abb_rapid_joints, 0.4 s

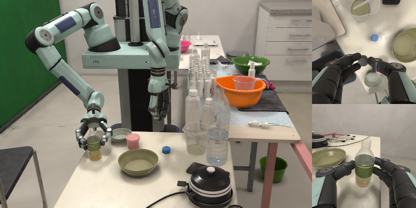R joints 20 85 15 108 8 -92 77, 694 -64 72, 94 24 -26, 25 -97 0, 43, tips 0 -33 176, 15 32 178, -15 34 178. L joints -31 56 -39 109 19 30 133, 558 187 140, 1 0 -100, 93 -35 1, 16, tips 0 20 176, 15 -16 178, -15 -20 177. Torso joints 451. Camera 1835 325 737, -91 -11 -39, -11 99 -3
T_ROB_R: MoveAbsJ [19.8,85.2,15.3,107.9,7.8,-92.1,77.2], vmax, fine, tool0;
T_ROB_R: g_MoveTo 43.5;
T_ROB_R: Set_thumb [0.0,-33.0,176.1];
T_ROB_R: Set_index [15.2,32.3,177.9];
T_ROB_R: Set_middle [-15.2,33.7,177.7];
T_ROB_L: MoveAbsJ [-30.8,55.7,-38.9,109.5,19.1,30.3,132.7], vmax, fine, tool0;
T_ROB_L: g_MoveTo 15.6;
T_ROB_L: Set_thumb [0.0,20.1,175.5];
T_ROB_L: Set_index [15.2,-16.4,177.8];
T_ROB_L: Set_middle [-15.2,-19.5,177.2];
Set_torso [451.0];

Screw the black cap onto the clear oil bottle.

T_ROB_R: MoveAbsJ [19.8,85.1,15.3,108.0,7.8,-92.1,77.1], vmax, fine, tool0;
T_ROB_R: g_MoveTo 28.5;
T_ROB_R: Set_thumb [0.0,1.4,161.5];
T_ROB_R: Set_index [15.2,5.3,169.0];
T_ROB_R: Set_middle [-15.2,5.8,168.8];
T_ROB_L: MoveAbsJ [-41.1,59.7,-44.1,99.6,17.0,44.9,142.9], vmax, fine, tool0;
T_ROB_L: g_MoveTo 0.8;
T_ROB_L: Set_thumb [0.0,-10.6,160.5];
T_ROB_L: Set_index [15.2,9.5,165.8];
T_ROB_L: Set_middle [-15.2,4.5,167.2];
Set_torso [450.2];
